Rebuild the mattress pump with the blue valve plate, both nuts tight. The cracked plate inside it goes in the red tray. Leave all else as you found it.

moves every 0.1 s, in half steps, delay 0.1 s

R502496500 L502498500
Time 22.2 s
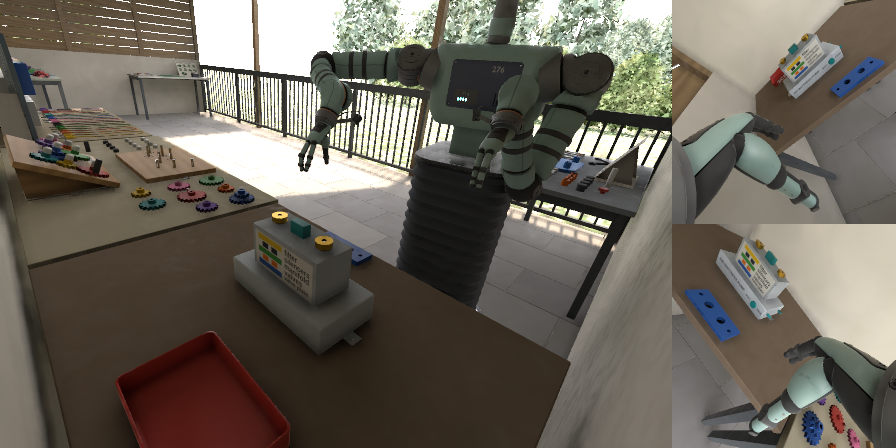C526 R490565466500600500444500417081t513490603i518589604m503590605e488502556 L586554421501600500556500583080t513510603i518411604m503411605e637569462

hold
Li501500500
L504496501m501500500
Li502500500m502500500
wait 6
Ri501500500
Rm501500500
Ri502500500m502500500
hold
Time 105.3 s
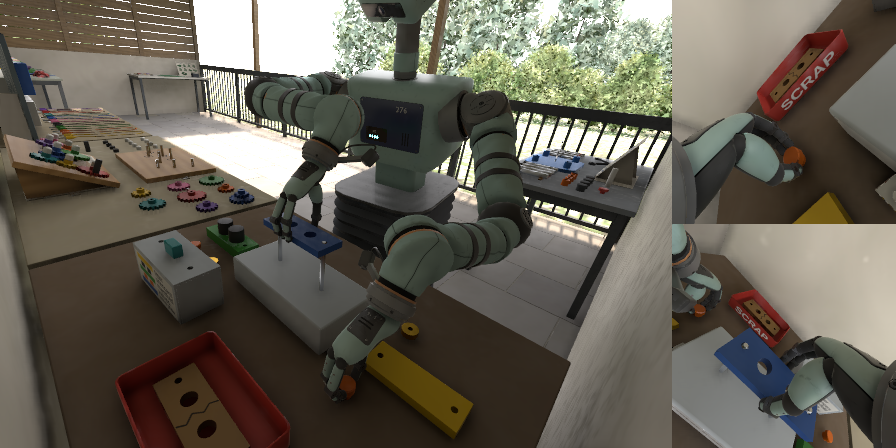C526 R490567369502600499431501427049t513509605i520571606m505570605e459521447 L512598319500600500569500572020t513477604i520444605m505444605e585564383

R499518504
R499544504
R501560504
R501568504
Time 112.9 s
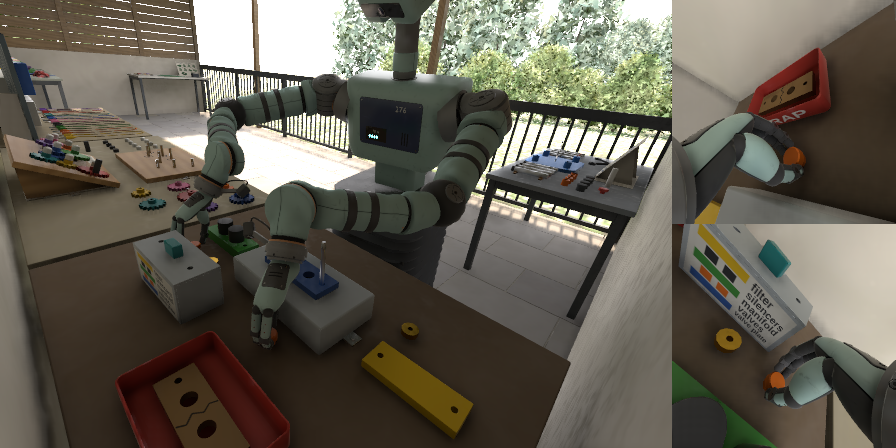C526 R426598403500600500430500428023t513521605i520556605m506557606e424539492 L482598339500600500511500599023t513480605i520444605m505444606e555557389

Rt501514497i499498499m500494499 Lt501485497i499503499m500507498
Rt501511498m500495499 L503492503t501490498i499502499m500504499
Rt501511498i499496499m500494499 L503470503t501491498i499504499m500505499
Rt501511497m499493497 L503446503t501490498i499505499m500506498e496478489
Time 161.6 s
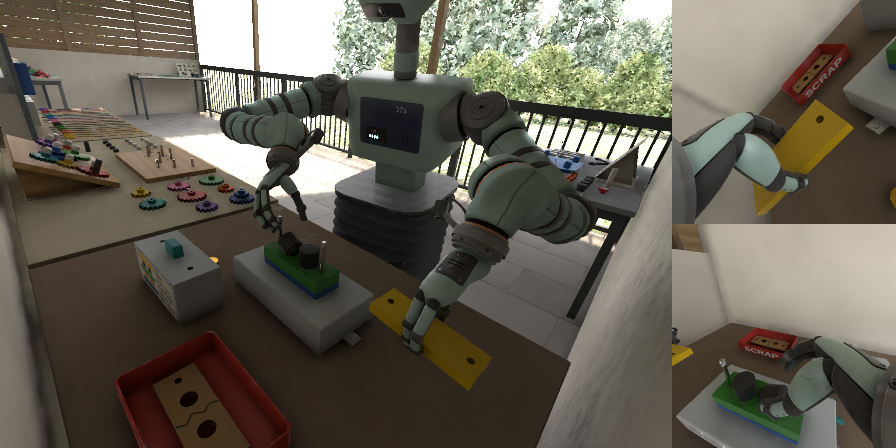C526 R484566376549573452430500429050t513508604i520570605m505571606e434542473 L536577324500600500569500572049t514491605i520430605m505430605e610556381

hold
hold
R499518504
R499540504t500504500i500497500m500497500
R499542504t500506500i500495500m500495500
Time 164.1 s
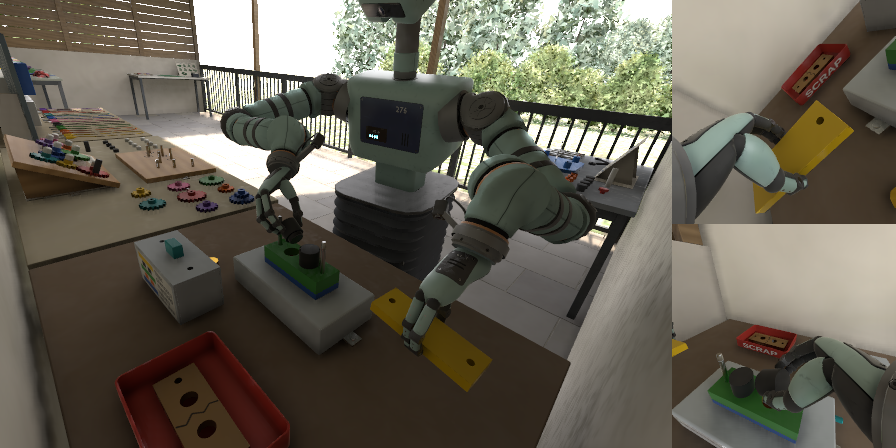C526 R483568375546576455430500429029t513518604i520559605m505560605e435543472 L536577324500600500569500572049t512491604i520430605m506429606e610556381

R505494497524496522500 L502496502
R507494497525496524500
R505492497527496526500
R505492497527498526500
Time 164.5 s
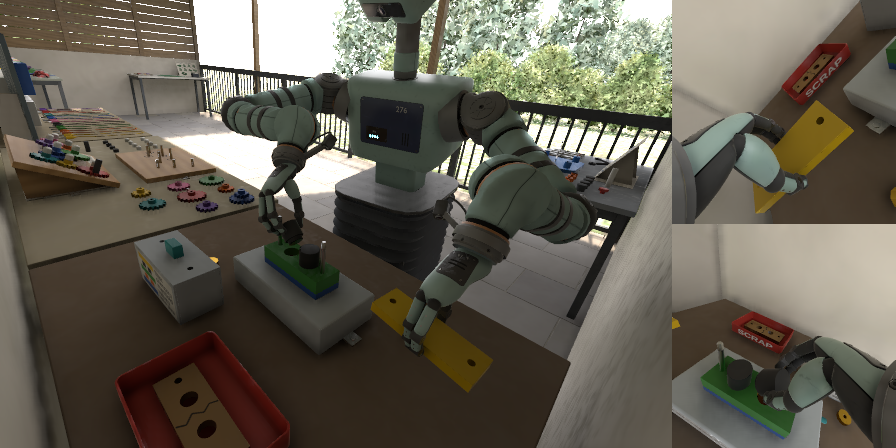C526 R484569375533590471432501427029t513518604i520559605m505560605e438535465 L537577323500600500569500572049t512491604i520430605m506429606e610556381

R505494497525498526500
R505496497525496524500 Lt502483498
R504496499527496524500
R505498497527498526500
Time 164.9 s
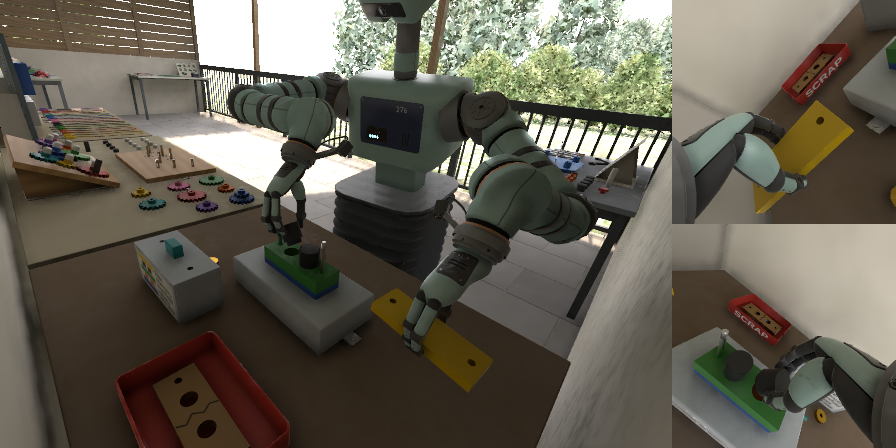C526 R484568374515598491433503426029t513518604i520559605m505560605e446527456 L537577323500600500569500572049t512491604i520430605m506429606e610556381

R505500495525498526500
R505502495525496526500
R505504495525496524500
R505504497525498524500
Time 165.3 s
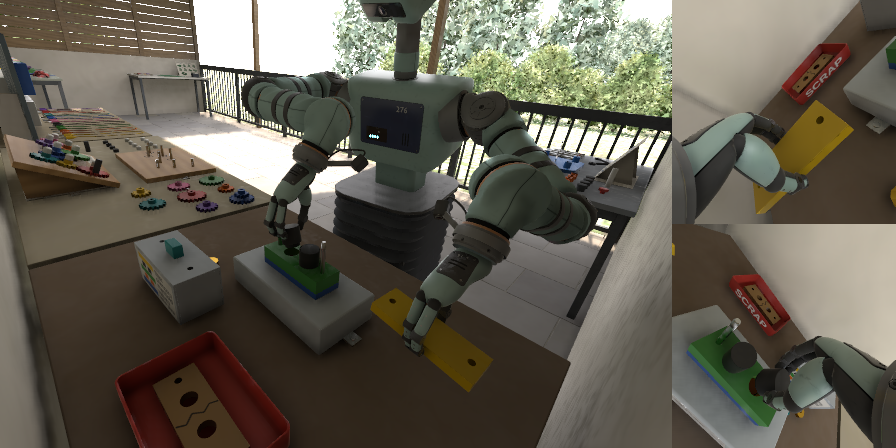C526 R485570373496599511434506425029t513518604i520559605m505560605e457521448 L537577323500600500569500572049t512491604i520430605m506429606e610556381

R505504497524498524500
R504502499519496518500
R504500501512498513500
hold
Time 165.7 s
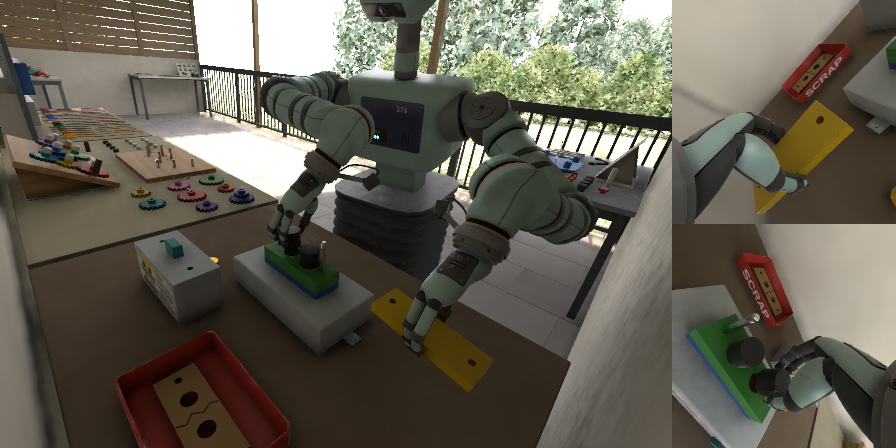C526 R486571372480594528434508425029t513518604i520559605m505560605e469520442 L537577323500600500569500572049t512491604i520430605m506429606e610556381

R499498504
R499498504500500500500
hold
hold
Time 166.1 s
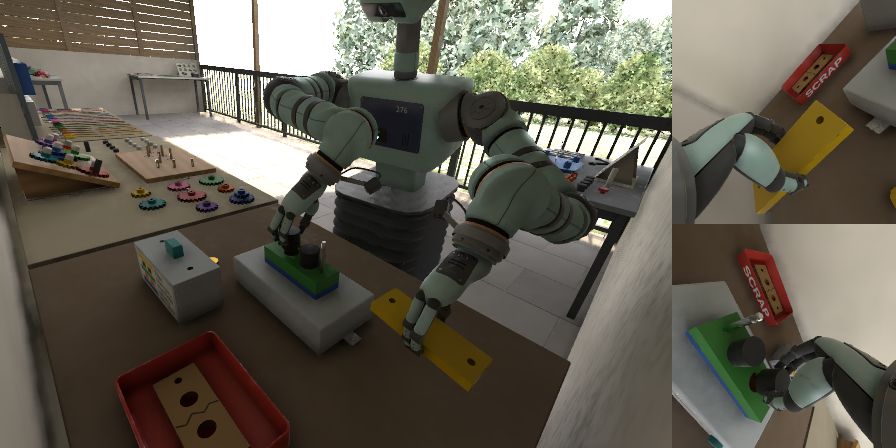C526 R486571372479593529434508425029t513518604i520559605m505560605e471521442 L536577324500600500569500572049t512491604i520430605m506429606e610556381

hold
hold
R501498504499498504500
R501502504498498508500
R501506504
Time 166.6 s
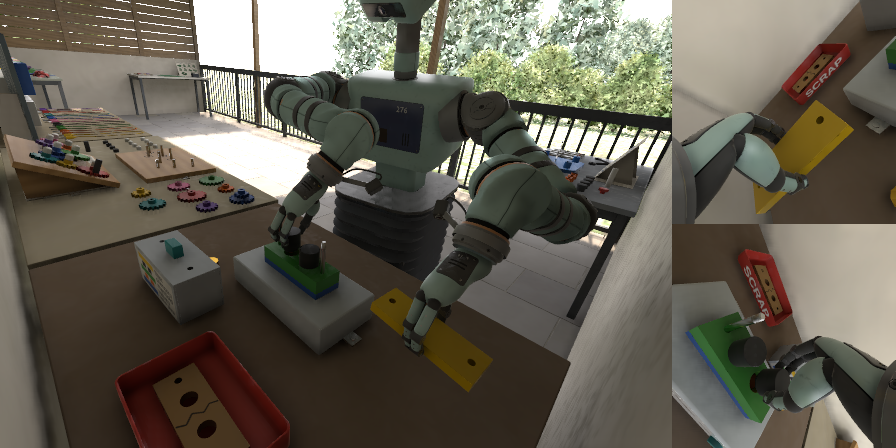C526 R486571372477593528435507425029t513518604i520559605m505560605e471521442 L537577323500600500569500572049t512491604i520430605m506429606e610556381

R503508507499500504500
R501510506
R499510504
R499506504
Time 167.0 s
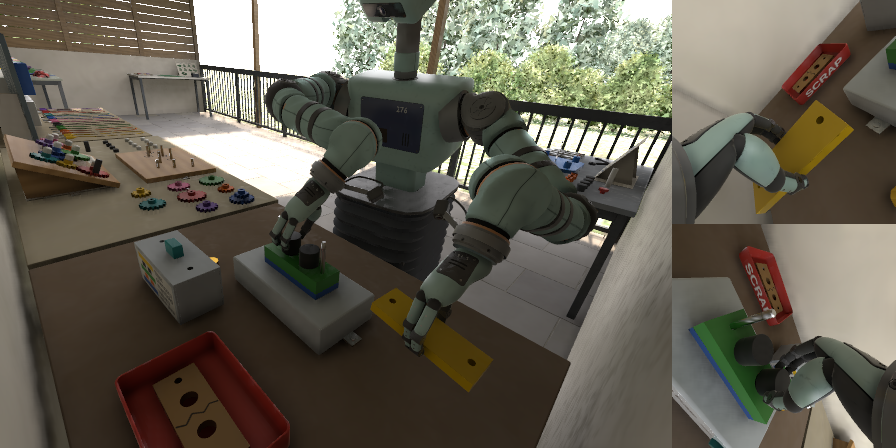C526 R486574372474592528435504425029t513518604i520559605m505560605e472522441 L537577323500600500569500572049t512491604i520430605m506429606e610556381

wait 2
Rt501513497i499494498m500493498
Rt500504500i500498500m500498500
Rt500499500i500501500m500501500
Rt500499500i500501500m500501500
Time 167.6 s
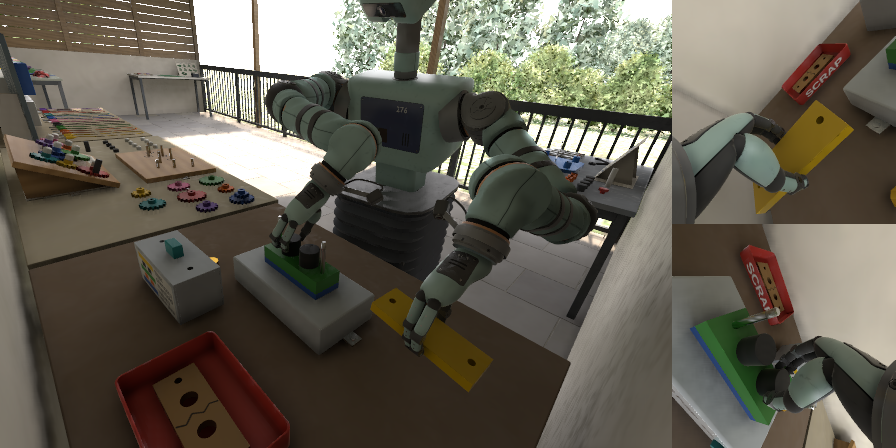C526 R486575372474593528435504424031t513517605i520559605m506560606e472523441 L537577323500600500569500572049t512491604i520430605m506429606e610556381

Rt500499500i500502500m500502500
Rt500499500
Rt500498500i500502500m500502500
Rt500497500i500503500m500503500
Rt500498500i500504500
hold
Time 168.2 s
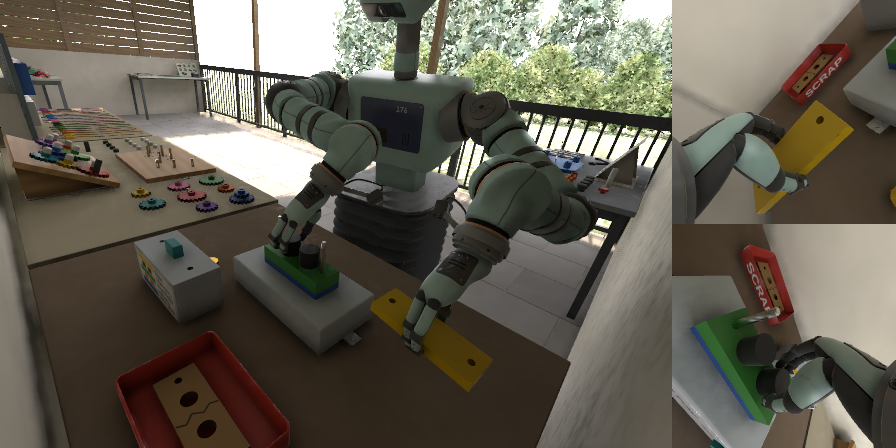C526 R486575372474593528435505424038t513513605i520563605m506564606e472523441 L537577323500600500569500572049t512491604i520430605m506429606e610556381

Rt500499500i500503500m500502500
Rt500497500i500503500m500503500
hold
Rt500498500 Lt503483498
Rt500498500i500502500m500502500
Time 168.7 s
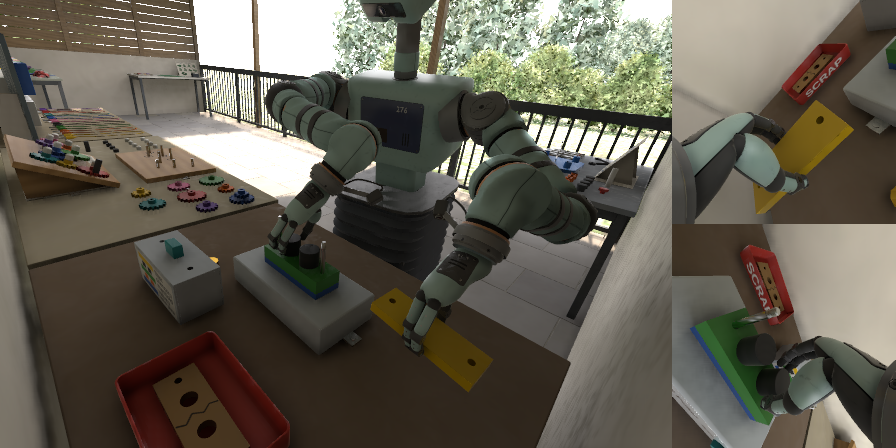C526 R486575372474593528435504424044t513511605i520567605m506567606e472523441 L537577323500600500569500572049t512491604i520430605m506429606e610556381

hold
hold
hold
R499492504 Lt500483498
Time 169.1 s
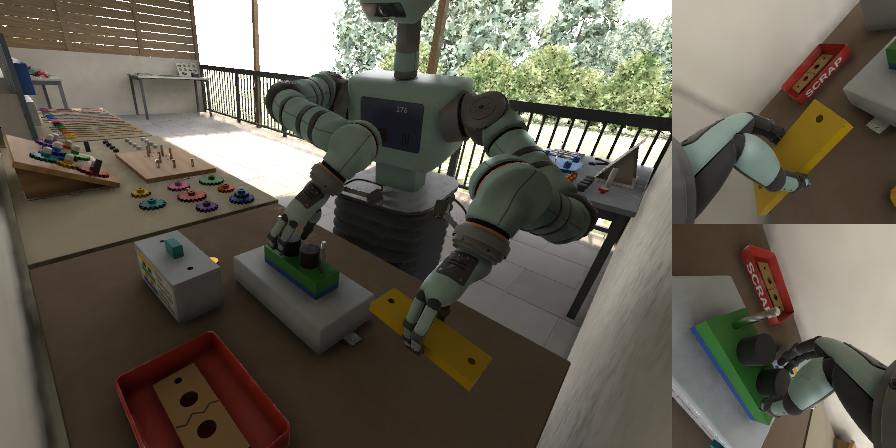C526 R486575372474593528435504424047t512509605i520569605m506569606e472523441 L537577323500600500569500572049t514491605i520430605m505430606e610556381

R499474504
R499454504 L499492504
R499440504 L499472506
R499434504t500503500i500497500m500497500 L496452507
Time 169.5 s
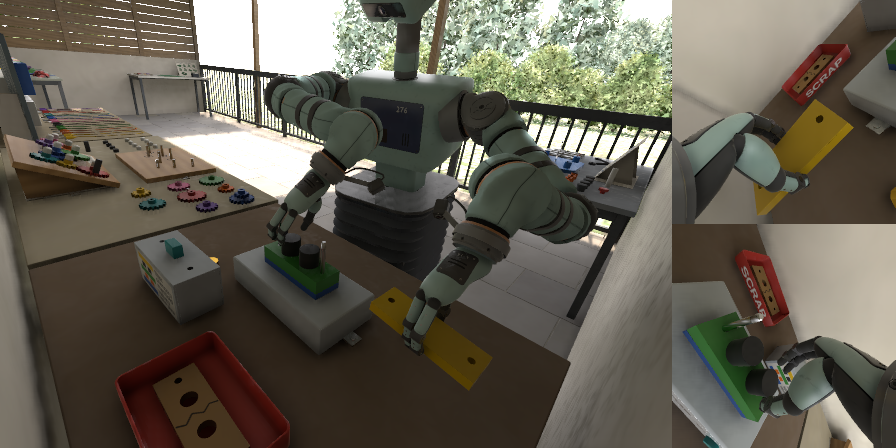C526 R486569372474593528435505424047t512509605i520569605m506569606e472520442 L536576324500600500569500572049t514491605i520430605m505430606e610556381

R495440503t500505500i500495500m500494500 L486438515
R489452504498500500500t500505500 L476432525
R473472502497500497500t500504500i500495500m500494500 L461442539500502500500
R457490501493502494500t500504500i500496500 L448458552
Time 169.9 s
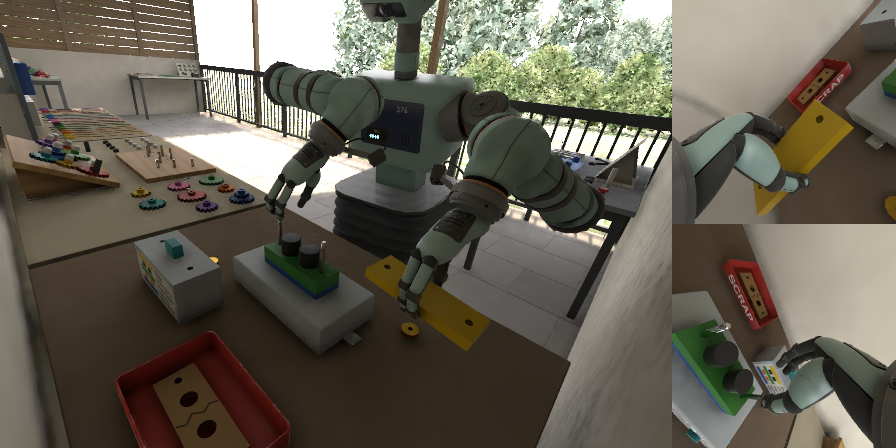C526 R484557372475593527435504424038t513513605i520565605m506564606e471513442 L533563327500600500570500572049t514491605i520430605m505430606e608550378

R434508500490502490500t500501500i499499500m500499500 L437472564t499483498e457498491
R415518498486502489500t500505499i499497500m500497499 L429482571
R404522498485504486500t500502500i500499500m500499500 L424488576
R402522497483504486500t500505499i500497499m500497499 L424488576
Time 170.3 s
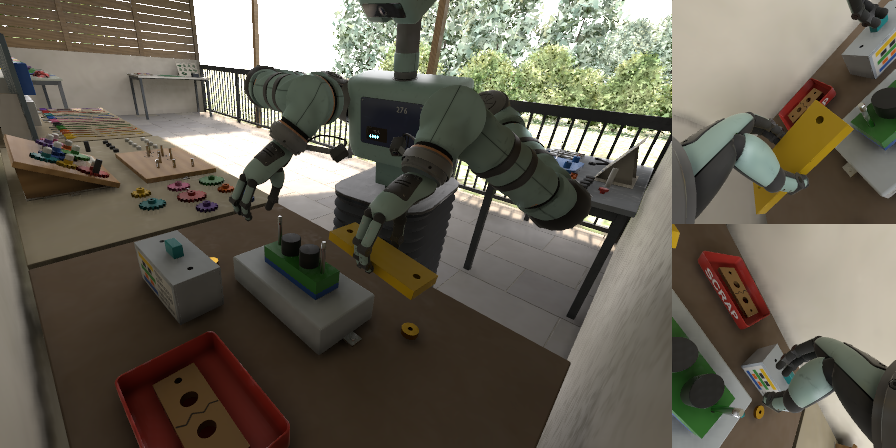C526 R469560371482597519434503425031t513517604i520561605m506560605e460516447 L518559341500600499570500572049t512491604i520430605m506429606e600548376

R402522497483504486500t500501500i501500500m500501500e445524535 L426488576
R402524497485504486500t500499500e454522535 L428488576502502500500
R404524498484504488500t500499500i500501500 L429488573
R413520497484504488500 L432490567
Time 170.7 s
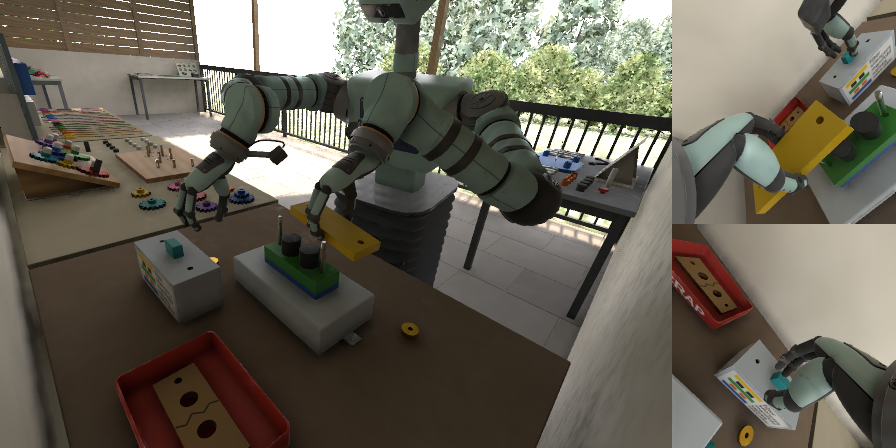C526 R447566369494599508431501427029t513519604i521560605m506560605e447521455 L502557357500600500570500571049t512491604i520430605m506429606e587547375

R433514500488502491500 L447496556e443500510
R455510500491500494500 L462502541e459508511
R479502502 L480514524
R495498503 L493522513
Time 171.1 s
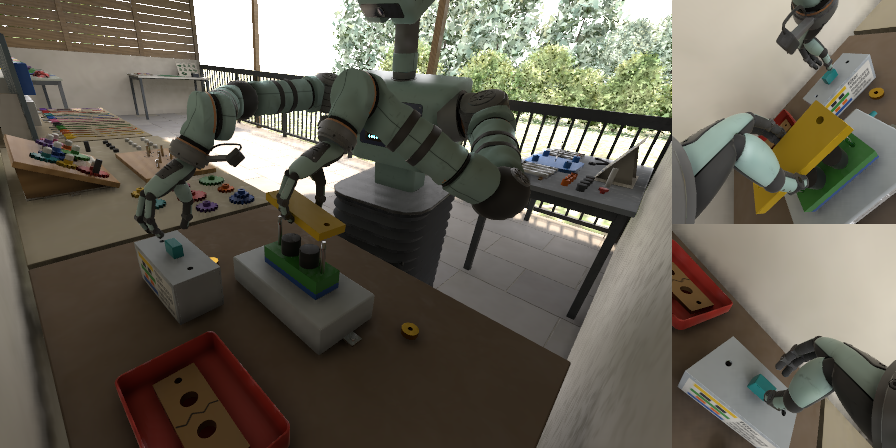C526 R433570368500600500431500428030t513518604i520560605m506561605e441525460 L491557368500600500570500571049t512491604i520430605m506429606e575546376

L499514506
hold
hold
hold
hold
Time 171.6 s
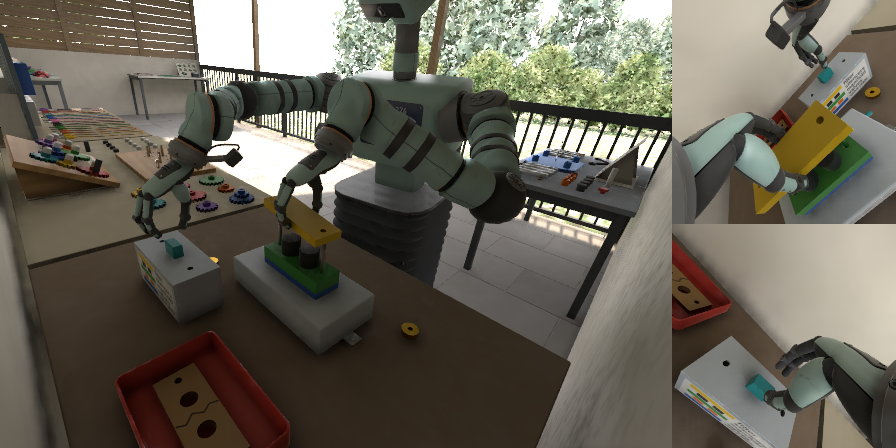C526 R433570368500600500431500428030t513518604i520560605m506561605e441525460 L490560369500600500571500571049t512491604i520430605m506429606e574548377

hold
hold
Lt502483498
L502498502
R504496501 L504498501
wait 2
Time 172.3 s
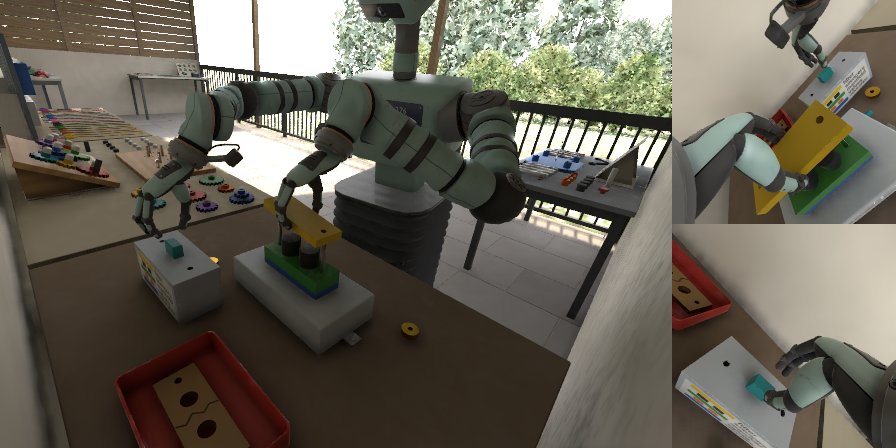C526 R433570368500600500431500428030t513518604i520560605m506561605e441525460 L490561369500600500571500571049t513491605i520430605m506429606e574548377

hold
R503518505500498500500 L502498502497498497500
R503540505500496500500t500502500i500498500m500497500 L502500502493498494500
R503542503t500504500i500496500m500495500 L501500504492498492500
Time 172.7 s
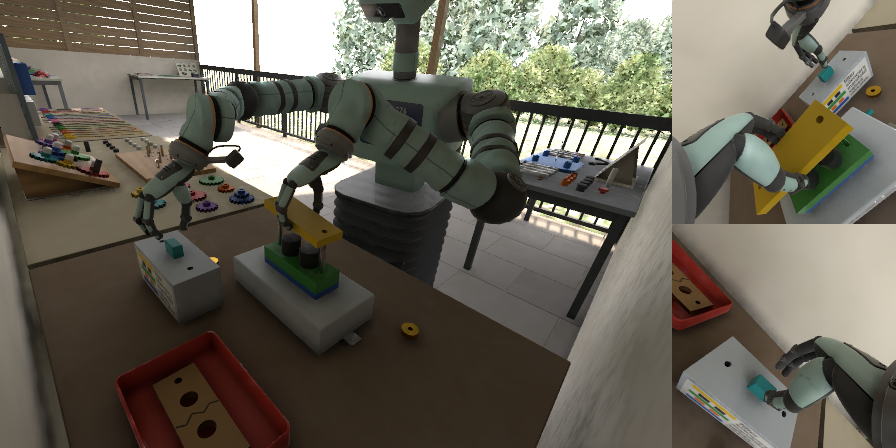C526 R434572368500600500431500428030t513518604i520560605m506561605e441526460 L491561368501600499570500571049t513491605i520430605m506429606e574548377

R502532502 L501500504491496494500
R502516502t500504500i500496500m500495500 L502502502495498495500
Rt500503500i500496500m500495500 L502506502497498497500
Rt500503500m500495500 L502510502
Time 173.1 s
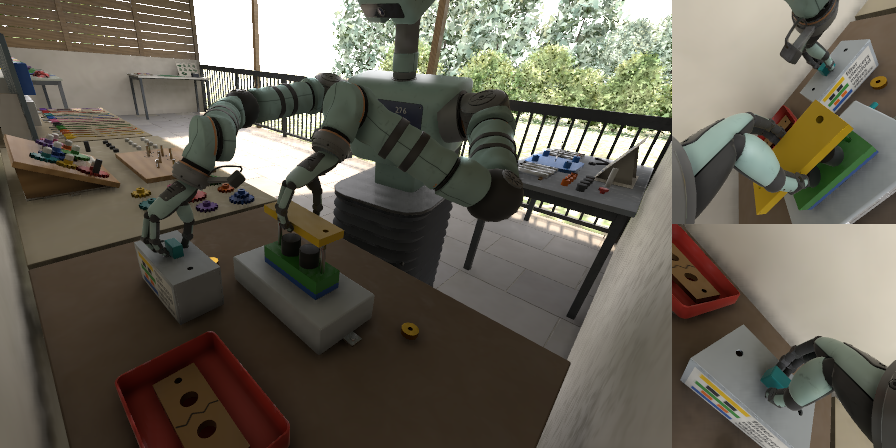C526 R434579368500600500432500427021t513522604i520556605m506556605e442530460 L491562368506600494569500573049t513491605i520430605m506429606e572547377

Rt500503500i500496500m500495500 L502514502
Rt500499500i500496500m500500499 L502508502
Rm500501499
Rt500501500i500501500m500498499
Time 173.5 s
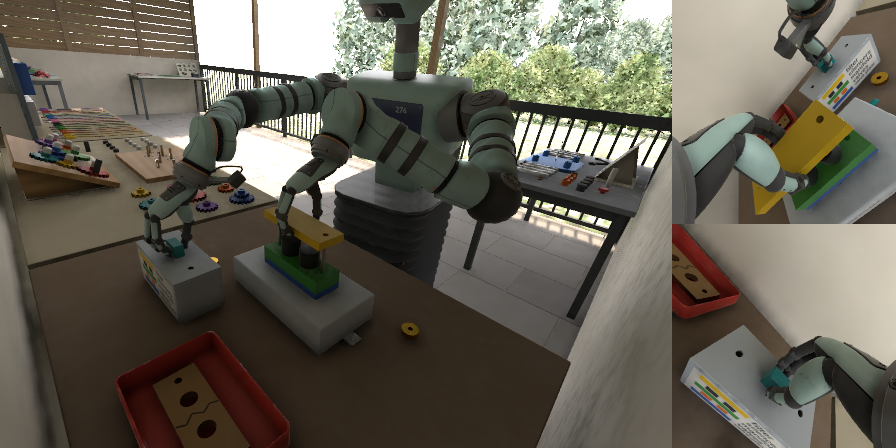C526 R434579368500600500432500427016t513524604i520552605m506552606e442530460 L491564368506600493568501573049t513491605i520430605m506429605e573548378

Rt500508498i499499499m499495499
Rt501515496i499496498m499492498
Rt501517495i499493498m499492497
L502502502
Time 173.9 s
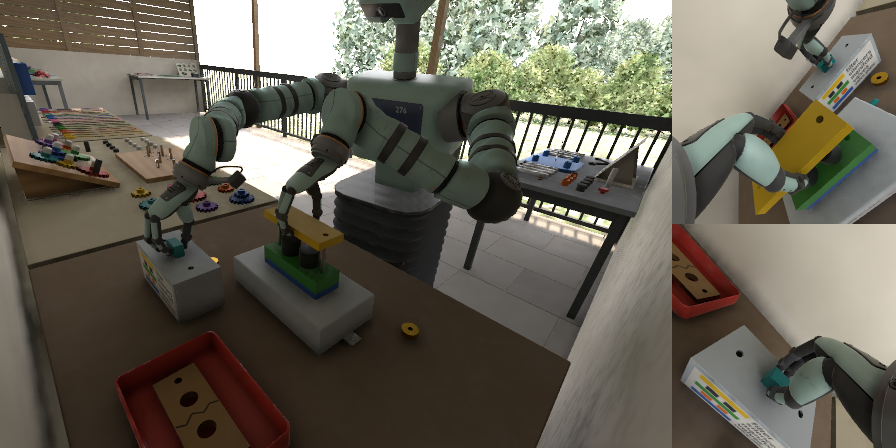C526 R434579368500600500432500427014t513525604i520551604m505551605e442530460 L491564368506600493568501573049t513491605i520430605m506429605e573548378

Rm500492496 L502492502
L502480502
Rm500492497 L502478502
L502484502
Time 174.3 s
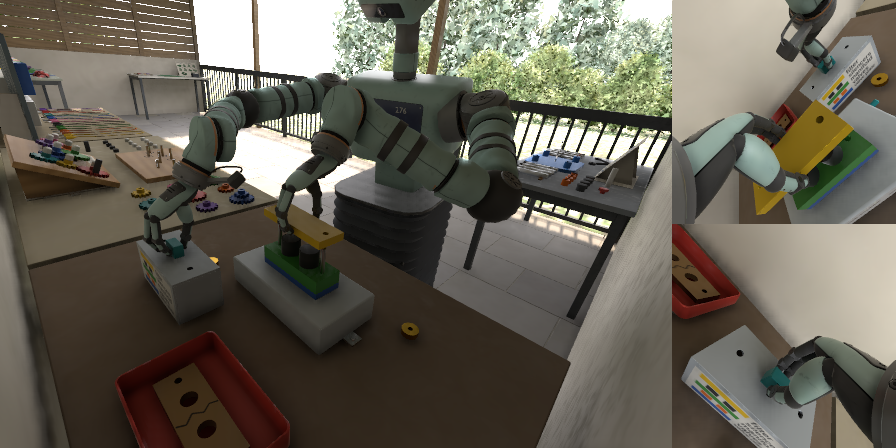C526 R434579368500600500432500427013t513525604i520551605m505551605e442530460 L491563368506600493568501573049t513491605i520430605m506429606e572548377

L502490502
Lt500483498
hold
hold
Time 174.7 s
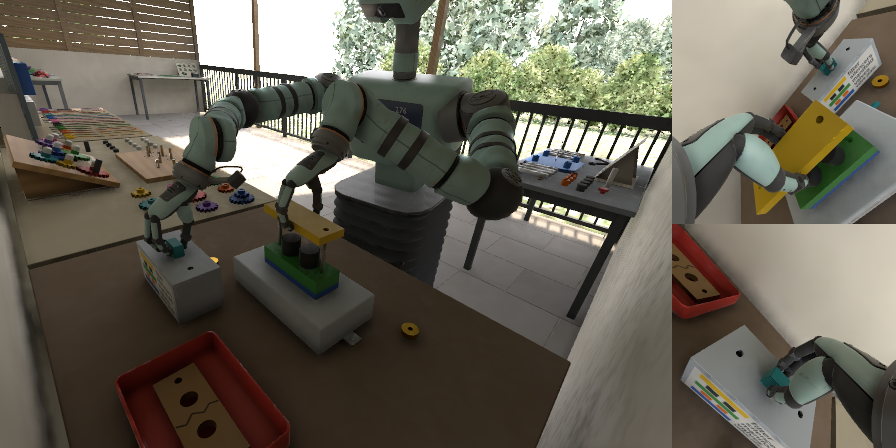C526 R434579368500600500432500427013t513525604i520551605m506551605e442530460 L491561368506600493568501573049t513491605i520430605m506429606e572546377

hold
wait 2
L502506502
L500514502
hold
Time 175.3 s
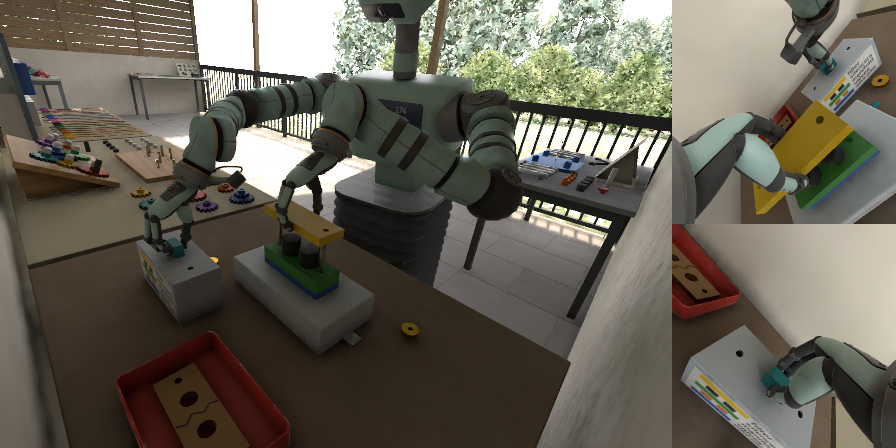C526 R434579368500600500432500427013t513525604i520551605m506551605e442530460 L491562368506600493568501573049t512491604i520430605m506429606e572547377

L500500502
hold
L502496502
L503496503
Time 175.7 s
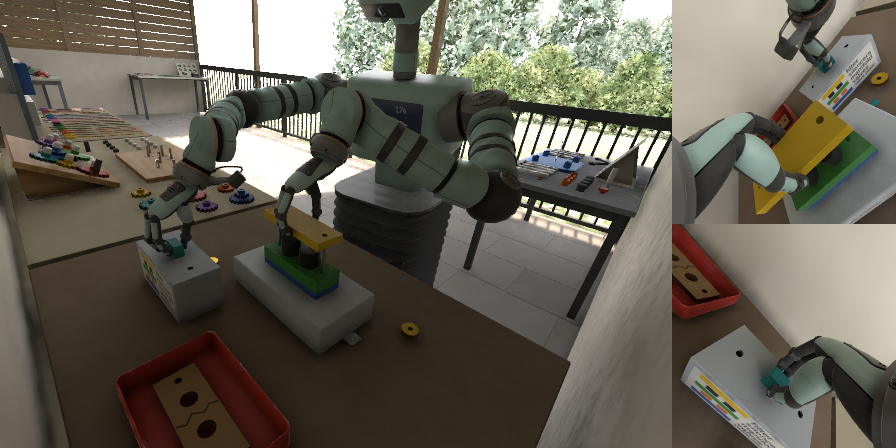C526 R434579368500600500432500427013t513525604i520551605m506551605e442530460 L490564368506600493568501573049t512491604i520430605m506429606e572548377

hold
L503496503
hold
L501496504
hold
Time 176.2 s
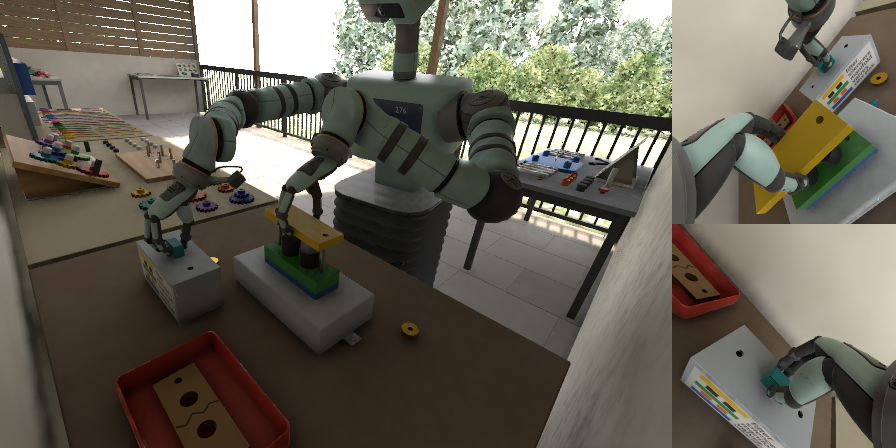C526 R434579368500600500432500427013t513525604i520551605m506551605e442530460 L491564368506600493568501573049t512491604i520430605m506429606e573548377

hold
L500496502
hold
L500496502
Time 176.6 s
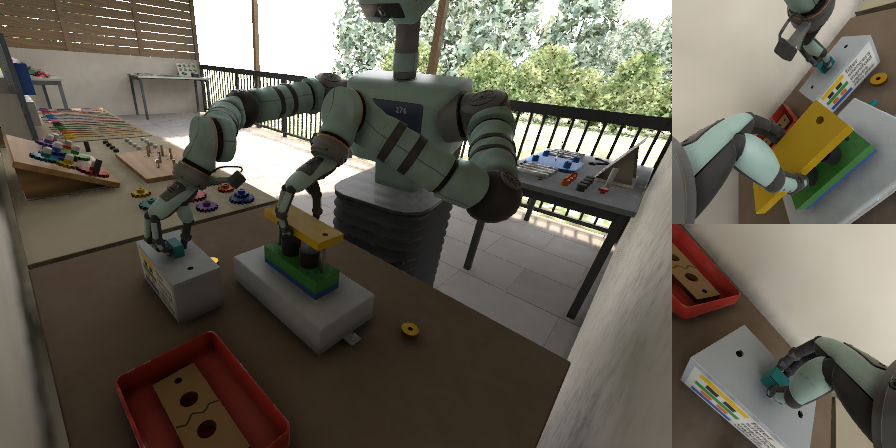C526 R434579368500600500432500427013t513525604i520551605m506551605e442530460 L491564369506600493568501573049t512491604i520430605m506429606e572548377

L500496502
L500496500
hold
L502498500
L503502503
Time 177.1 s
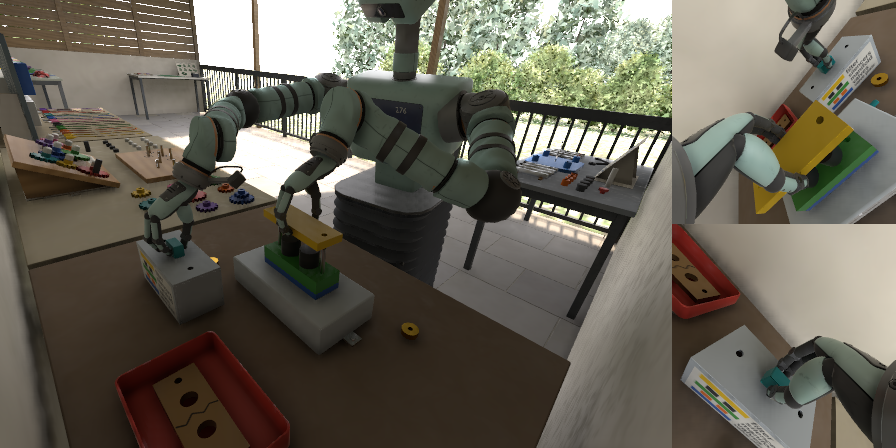C526 R434579368500600500432500427013t513525604i520551605m506551605e442530460 L490564368506600493568501573049t512491604i520430605m506429606e572548377

Rm499491496 L503504505
L501502504
hold
L502498502
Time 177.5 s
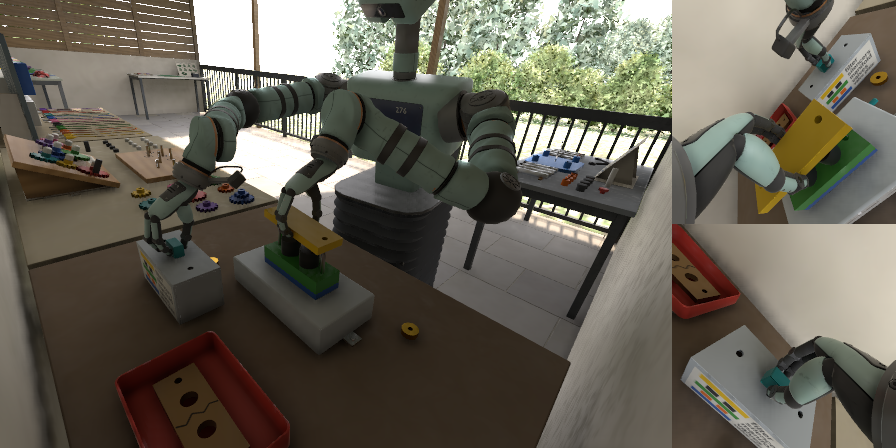C526 R434579368500600500432500427013t513525604i520551605m505550605e442530460 L490565368506600493568501573049t512491604i520430605m506429606e572548378

hold
hold
L502502502495498495500
L502508502490498492500
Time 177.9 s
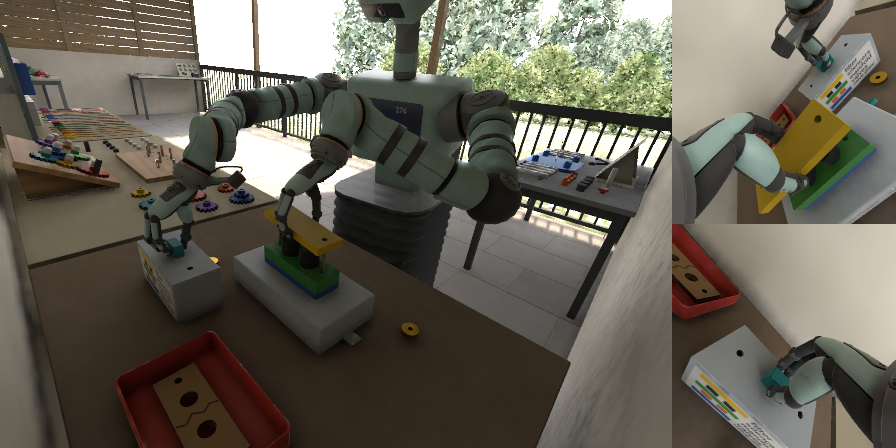C526 R434579368500600500432500427013t513525604i520551605m505550605e442530460 L490565369506600493568501573049t512491604i520430605m506429606e573549378

L502506502t502483498
L504504501
L503500503
L499498506
